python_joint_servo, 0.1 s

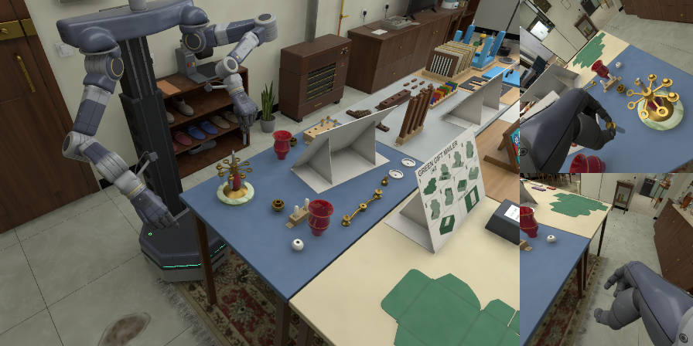R joints 64 47 -60 74 58 -62 10, 548 -361 153, 7 40 -91, 98 -20 -1, 24, tips 15 19 124, 15 74 125, 7 44 74, -10 40 66, -21 39 59. L joints 36 96 -103 112 53 -64 79, 444 78 237, 3 1 -100, -98 19 -3, 3, tips 15 -34 124, 16 -57 126, 6 -45 63, -10 -43 56, -22 -41 51. Torso joints 647. Base. Camera 1230 -719 917, -52 58 -63, 75 66 0
right.servo_j([1.126, 0.826, -1.044, 1.293, 1.012, -1.090, 0.176])
right.gripper.move(0.024)
right.move_thumb(0.015, 0.019, 0.124)
right.move_index(0.015, 0.074, 0.125)
right.move_middle(0.007, 0.044, 0.074)
right.move_ring(-0.010, 0.040, 0.066)
right.move_little(-0.021, 0.039, 0.059)
left.servo_j([0.621, 1.677, -1.805, 1.963, 0.918, -1.115, 1.373])
left.gripper.move(0.003)
left.move_thumb(0.015, -0.034, 0.124)
left.move_index(0.016, -0.057, 0.126)
left.move_middle(0.006, -0.045, 0.063)
left.move_ring(-0.010, -0.043, 0.056)
left.move_little(-0.022, -0.041, 0.051)
torso.move(0.647)
base.move(0.000, 0.000, 0.000)

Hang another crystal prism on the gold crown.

right.servo_j([1.126, 0.826, -1.044, 1.294, 1.012, -1.091, 0.177])
right.move_middle(0.007, 0.043, 0.074)
right.move_ring(-0.010, 0.040, 0.065)
right.move_little(-0.021, 0.040, 0.059)
left.servo_j([0.448, 1.661, -1.801, 1.921, 0.904, -1.185, 1.454])
left.gripper.move(0.000)
left.move_thumb(0.016, -0.041, 0.122)
left.move_index(0.017, -0.051, 0.124)
left.move_ring(-0.010, -0.043, 0.057)
torso.move(0.646)
